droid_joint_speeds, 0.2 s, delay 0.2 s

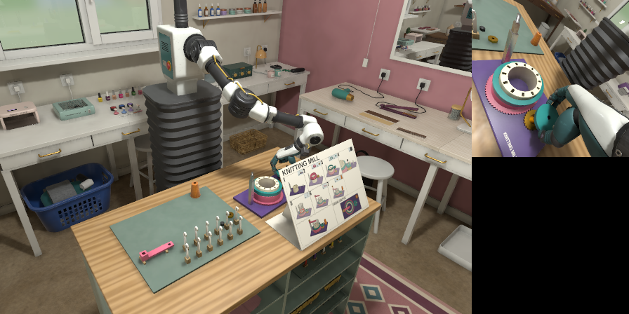R joints -6 64 65 85 -107 -154, 164 -597 889, 1 1 -100, -65 76 0, 51, tips 15 12 124, 24 78 125, 7 78 125, -10 42 56, -22 42 51. Torso joints 446. Base. Camera -675 -1507 1672, 47 72 -51, 85 -53 2

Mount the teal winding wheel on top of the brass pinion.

[0.01, 0.00, -0.04, -0.01, 0.00, -0.04, 0.62, 0.000, 0.000, 0.000, 0.000, 0.000, 0.000, 0.000, 0.000, 0.000, 0.000, 0.000, 0.000, 0.000, 0.000, 0.000, 0.000, 0.000, 0.000, 0.00]
